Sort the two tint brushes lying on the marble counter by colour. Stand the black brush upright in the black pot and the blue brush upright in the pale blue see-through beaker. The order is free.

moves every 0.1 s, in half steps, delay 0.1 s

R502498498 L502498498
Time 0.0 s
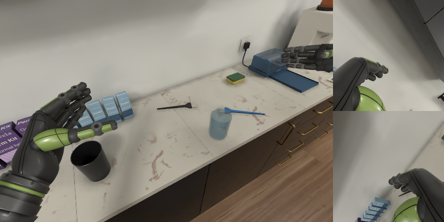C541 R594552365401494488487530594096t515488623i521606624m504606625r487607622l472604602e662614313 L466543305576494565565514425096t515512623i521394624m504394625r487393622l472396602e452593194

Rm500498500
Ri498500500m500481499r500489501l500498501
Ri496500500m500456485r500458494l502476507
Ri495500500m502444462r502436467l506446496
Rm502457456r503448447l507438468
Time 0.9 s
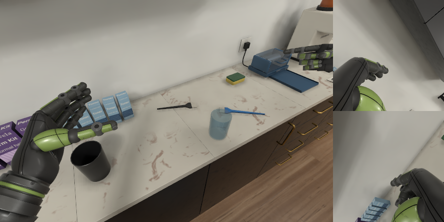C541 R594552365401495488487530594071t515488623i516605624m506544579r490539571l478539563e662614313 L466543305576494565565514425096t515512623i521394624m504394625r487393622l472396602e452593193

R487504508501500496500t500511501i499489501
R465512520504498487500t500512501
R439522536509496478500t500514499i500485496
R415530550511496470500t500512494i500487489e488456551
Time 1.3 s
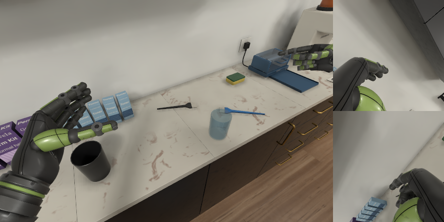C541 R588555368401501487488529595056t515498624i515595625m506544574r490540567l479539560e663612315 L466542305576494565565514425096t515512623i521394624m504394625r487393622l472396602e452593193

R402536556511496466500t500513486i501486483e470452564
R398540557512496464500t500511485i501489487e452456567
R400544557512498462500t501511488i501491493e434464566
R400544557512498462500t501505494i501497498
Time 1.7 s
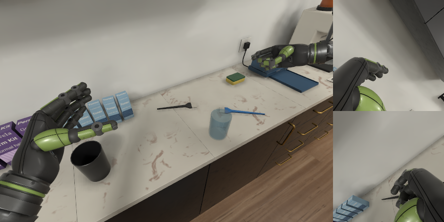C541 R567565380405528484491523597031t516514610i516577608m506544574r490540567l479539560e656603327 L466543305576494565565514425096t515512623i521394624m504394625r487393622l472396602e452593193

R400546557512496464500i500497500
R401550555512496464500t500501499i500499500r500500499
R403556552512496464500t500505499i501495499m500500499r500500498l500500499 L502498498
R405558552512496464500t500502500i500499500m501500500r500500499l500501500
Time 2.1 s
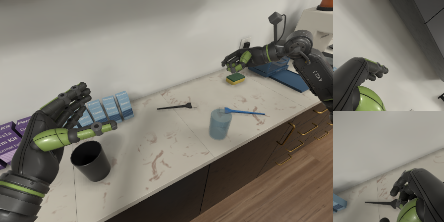C541 R546577393418555485493517598024t516519606i516573608m506544574r490540566l479539559e638596339 L466543305576494565565514425096t515512623i521394624m504394625r487393622l472396602e452593193

R409564551514498463500t500504499i501495498m500500499r500500499l500500499e398474523
R411570549514498463500t500500501i499502500m500500501r500500501l500500501e397476513
R416578544512496462500i500502500e397474505
R422586541512496462500
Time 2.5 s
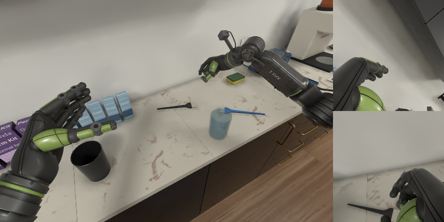C541 R527593404437577489493509599020t516522606i517571607m506544574r490540566l479539559e617590344 L465543305576494565565514425096t515512623i521394624m504394625r487393622l472396602e452593193

R431596536514496463500t500499500
R440604528514496463500e406470485
R459600521511496468500e418468483
R476586514510498472500e423476478
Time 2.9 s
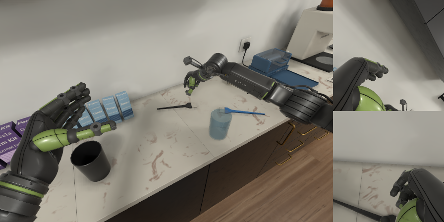C541 R513616412462592494491502600022t516521607i517573607m506544575r490540566l478539560e596584342 L465543305576494565565514425096t515512623i521394624m504394625r487393622l472396602e452593193

R489566506507498483500
R494548501505500493500
R500530500
hold
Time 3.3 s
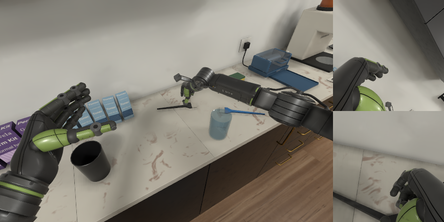C541 R511629414472596498490499599022t516521607i517573607m506544575r490540566l478539560e585581339 L465543305576494565565514425096t515512623i521394624m504394625r487393622l472396602e452593193

R503500495500500500500
hold
R504498497t501501500i500499501
R504500497t500503499i500498500m500500499r500500499
R506504497t501511497i501490497m500500497r500500497l501500498
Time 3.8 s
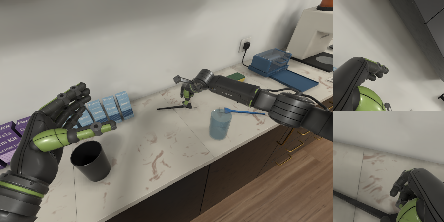C541 R511630414472596498490499599022t516521607i517573607m506544575r490540566l478539560e585582338 L465543305576494565565514425096t515512623i521394624m504394625r487393622l472396602e452593193

R508508497t500504499i500495499m500500499r500500499l500500499
R508508497t500499501i500499501m500500501r500500501l501500500
R507508495t500500501i500497500m500500501r500500501
R507508495500502500500t500498501i500501501m500500501r500500501l500500501
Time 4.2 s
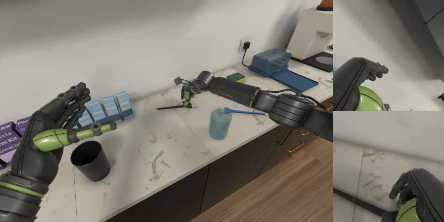C541 R512632413472596498490499599013t517527605i517567607m506544573r490540565l479539559e586583338 L465543305576494565565514425096t515512623i521394624m504394625r487393622l472396602e452593193

R505508495t501500500
R505508495t500499500
R506508497
R506508499
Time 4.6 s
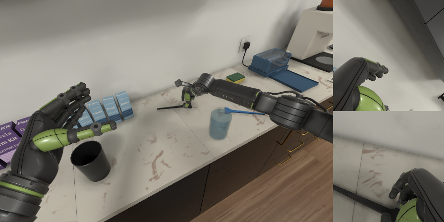C541 R512635413472596498491499600015t517526606i517567608m506543574r490540566l478539560e587585338 L465543305576494565565514425096t515512623i521394624m504394625r487393622l472396602e452593193

R504508499
R502508498
R502508498
R504508497
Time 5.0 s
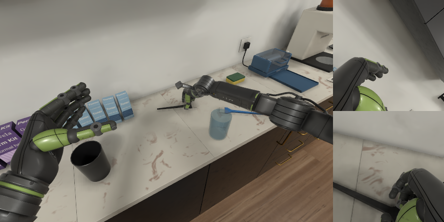C541 R513637413472596498491499600015t517526606i517568608m506544574r490540566l478539560e586586338 L465543305576494565565514425096t515512623i521394624m504394625r487393622l472396602e452593193

R504508497
R504508497
R502510498
R502510498
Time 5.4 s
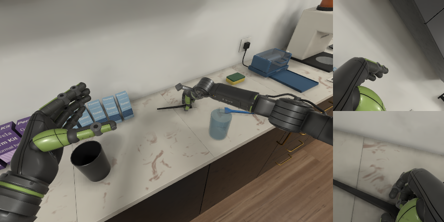C541 R513639413472596498491499600015t517526606i517568608m506544574r490540566l478539560e586587337 L465543305576494565565514425096t515512623i521394624m504394625r487393622l472396602e452593193

R504498497
hold
hold
hold
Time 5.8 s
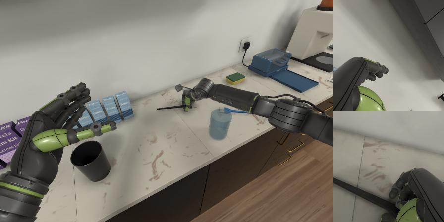C541 R513640413472596498491499600015t517526606i517568608m506544574r490540566l478539560e585587337 L465543305576494565565514425096t515512623i521394624m504394625r487393622l472396602e452593193

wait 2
Rt501501501i500499500
Rt500505500i500495500
hold
R502500500t500504500i500495500
Rt500502500i500495500
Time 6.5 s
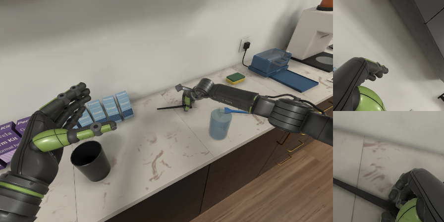C541 R513640413472596498491499600010t517529606i518564608m506543574r490540566l478539560e586587337 L465543305576494565565514425096t515512623i521394624m504394625r487393622l472396602e452593193

Ri500495500
Rt500497500i501495500
Ri501495500
Ri501495500
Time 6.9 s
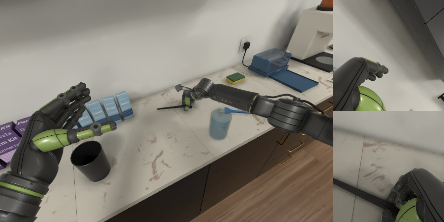C541 R513640413472596498491499600005t517531606i518559608m506543574r490540566l478539560e585586337 L465543305576494565565514425096t515512623i521394624m504394625r487393622l472396602e452593193

Ri500495500
Ri500495500
Rt500502500i500498499
Rt501505499i501497498m500500497r500500497l501500498
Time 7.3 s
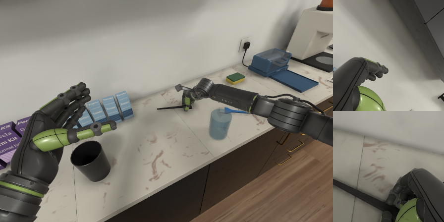C541 R512640413472596498491499600005t517528606i519553608m506543574r490540566l478539560e585586337 L465543305576494565565514425096t515512623i521394624m504394625r487393622l472396602e452593193

R501498494500502500500
R498494486500504500500t500503500m500500497r500500497l501500497
R492492475500506500500i500497499m500500497r500500497l501500497e509500505
R484492466500508500500i500496498m500500497r500500497e507496503
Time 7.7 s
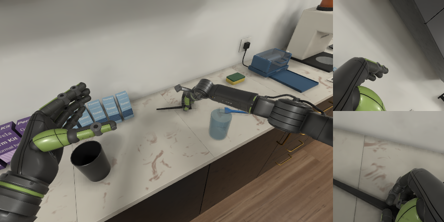C541 R512640412473596499492499600001t518532606i519553608m506543571r490540563l479539558e586587337 L465543305576494565565514425096t515512623i521394624m504394625r487393622l472396602e452593193

R476492451500510500500m500500497l500501498e499492504
R470492438500514500500m500500497r500501498e494492501
R465492433500518500500e485488494
R462494431500518500500l500501499
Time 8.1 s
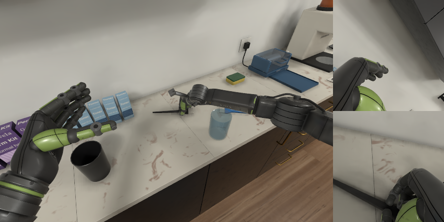C541 R507639402473596501500499600001t518532606i519553608m506544568r490540561l479540555e587586338 L465543305576494565565514425096t515512623i521394624m504394625r487393622l472396602e452593193

R464496429500518500500t500502499r500501499
R464498429498516500500t500501499e463488484
R464500431498516500500e456484481
R464500431500518500500m500501499l500500499e449488474
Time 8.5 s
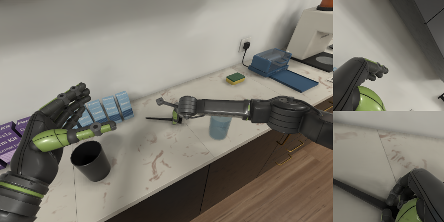C541 R498639387473596505514499599001t518532606i519553608m506544567r490541559l478541554e581584336 L465543305576494565565514425096t515512623i521394624m504394625r487393622l472396602e452593193

R469504436500516500500e453490473
R476502451500512500500e459496474
R482502464500508500500
R490502473498506500500t499502499
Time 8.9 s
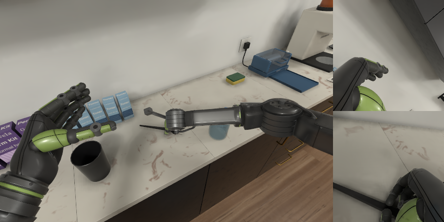C541 R491639374474596509526498597002t518532606i519553608m506545566r490542559l478541553e573582331 L465543305576494564565514425096t515512623i521394624m504394625r487393622l472396602e452593193

R496502487r500501499
Rm500500499r499501498
Rt500501499r500500499
Rm500499500
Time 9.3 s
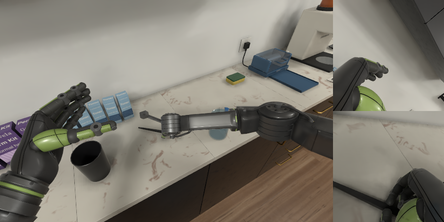C541 R489640370474596509528499596001t518532606i519553608m506545565r490542558l478541553e570583328 L465543305576494565565514425096t515512623i521394624m504394625r487393622l472396602e452593193

Rm500500501
Ri501498499
Rt499500500i500501500m500501500
Rt500498500i500503500
Rt500495500i499505500m500500499
Rt499488501i498516499m500499502r500500502l500500502
Rt498483500i497518499m500499505r500500503l500500503
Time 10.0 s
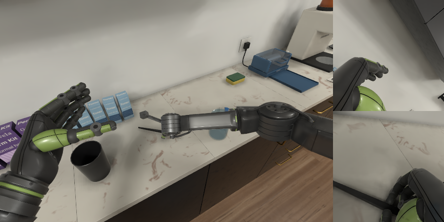C541 R489640370474596509528499596005t518530606i519556608m506545565r490542558l478541553e570583329 L465543305576494565565514425096t515512623i521394624m504394625r487393622l472396602e452593193

Rt498484500i498515499m500500506r500500504
Rt497488499i499506500m500500506r499500503l500500503
hold
Ri500499500m500499503r500500502
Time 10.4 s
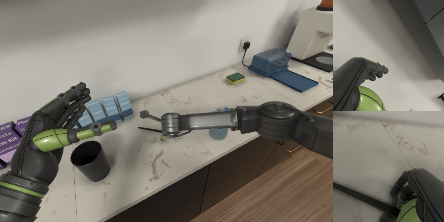C541 R489639370474596509528499596029t516515607i516574607m506544571r490542562l478541556e570582329 L466543305576494565565514425096t515512623i521394624m504394625r487393622l472396602e452593193

Ri500499500r500500502l500500501
Rt499498497
Rt500498497
Rt500499497r500499501l501499501
hold
Rt500499497
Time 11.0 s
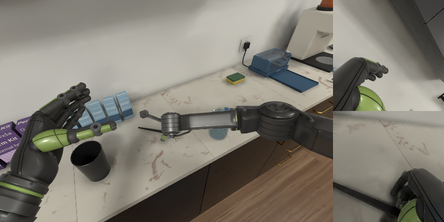C541 R489639370474596508528499596028t515515607i517573607m506543574r490541565l478540558e570582329 L465543305576494565565514425096t515512623i521394624m504394625r487393622l472396602e452593193

Rr500499501l501499501
hold
Rt500498498
R504500499
Rt500498498
hold
Rt500498498
hold
hold
Rt500498498
hold
hold
Rt500498498
hold
hold
Rt500498498
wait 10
Rt499497499
hold
hold
hold
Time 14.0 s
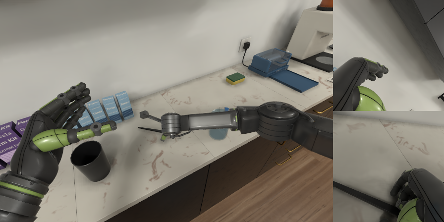C541 R489639370474596509528499596026t516517607i517573607m506543574r490540566l479539560e570582329 L465543305576494565565514425096t515512623i521394624m504394625r487393622l472396602e452593193

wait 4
R504494497
R504482497
R508464501502500498500t500500499
R515446504t501504499
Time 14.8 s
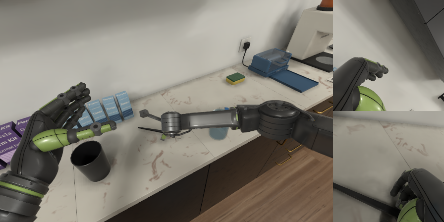C541 R489637370474596509528499596027t516516607i517573607m506543574r490540566l479539560e570582329 L465543305576494565565514425096t515512623i521394624m504394625r487393622l472396602e452593193

R528428508499500494500t501505499
R547412515496500488500t501504500
R562408518495498485500
R573412523495498485500
